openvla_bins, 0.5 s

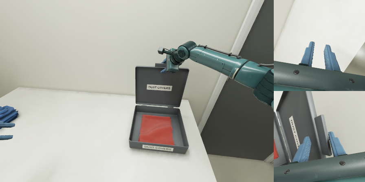R 153 -137 703, -27 16 95, 9 -98 18, 42. L -387 121 362, 31 29 91, 17 92 -35, 24. Base. Head -11 34. Camera 1448, 0 -82 -57

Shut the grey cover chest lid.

125 141 107 123 132 127 98 128 128 128 128 128 128 55 128 128 128 128 128
